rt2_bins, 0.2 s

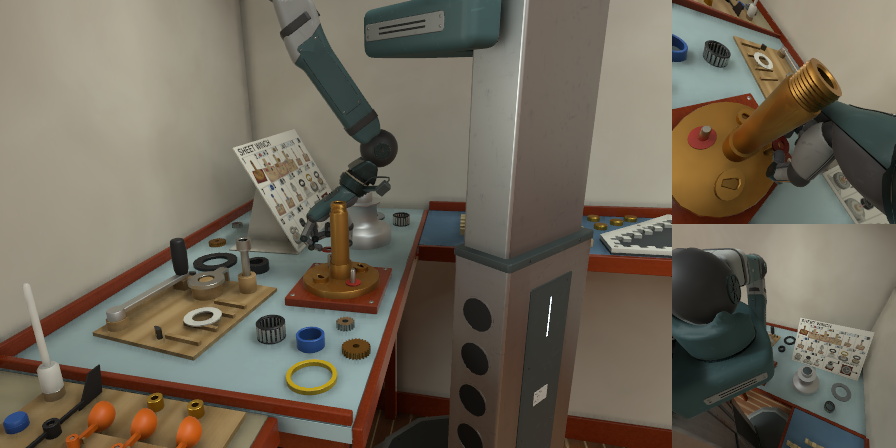R 188 255 68, 0 0 -100, 49 87 0, 14, tips 17 26 107, 18 66 108, 6 45 64. Base. Camera -557 747 408, 79 -54 -30, -58 -82 -4

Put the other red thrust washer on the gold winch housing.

0 128 128 123 128 128 128 255 128 128 128 128 128 128 128 128 128 128 128 128
